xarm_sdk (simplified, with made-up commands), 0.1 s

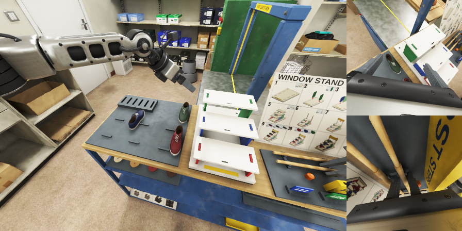R 315 -565 884, 11 56 -82, -98 19 0, 23. L 562 -37 1103, 33 -62 -71, -88 -47 0, 110. Base. Camera 122 1 1340, 72 0 -69, 1 -100 0
right.set_servo_cartesian([315.4, -564.9, 884.4, 179.8, 34.8, -101.2])
right.set_gripper_position(176)
left.set_servo_cartesian([561.8, -36.6, 1102.6, 179.9, -44.9, -61.9])
left.set_gripper_position(850)
base.move(0.0, 0.0, 0.0)

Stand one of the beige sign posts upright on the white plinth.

right.set_servo_cartesian([315.5, -564.9, 883.5, 179.8, 34.8, -101.2])
right.set_gripper_position(0)
